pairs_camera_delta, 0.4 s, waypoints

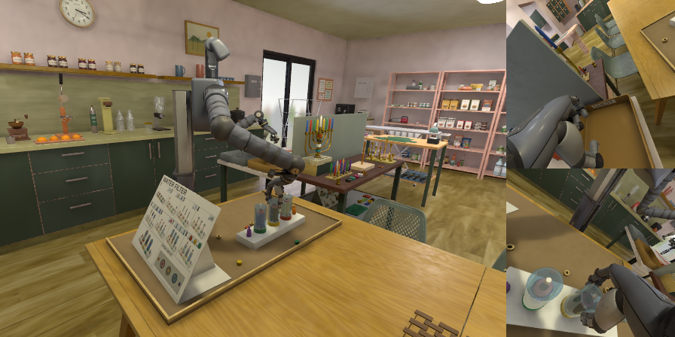R 91 151 1171, -3 96 27, -52 -24 82, 43, tips 10 17 124, 25 74 125, 6 76 125, -10 41 59, -21 40 53. L 125 -176 1931, -3 96 26, -92 -13 36, 28, tips 16 -17 107, 16 -77 108, 6 -44 74, -10 -40 66, -21 -39 59. Base. Camera 1361, 3 -96 -27

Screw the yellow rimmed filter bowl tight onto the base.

R: position x=+2 y=+0 z=+1 rotation rx=-0.5 ry=+10.8 rz=+3.3 grip=-16 thumb thumb_x=+16 thumb_y=+38 thumb_z=-13 index index_x=-3 index_y=-18 index_z=-4 middle middle_x=-1 middle_y=-21 middle_z=-7 ring ring_x=-1 ring_y=+1 ring_z=-2 little little_x=+0 little_y=+1 little_z=-1 | L: position x=+1 y=+0 z=+1 grip=-1 thumb thumb_x=+0 thumb_y=+0 thumb_z=+0 index index_x=+0 index_y=+1 index_z=+0 middle middle_x=+0 middle_y=+0 middle_z=+0 ring ring_x=+0 ring_y=+0 ring_z=-1 little little_x=+0 little_y=+0 little_z=+0 | base forward=+0 left=+0 turn_left=+0.0
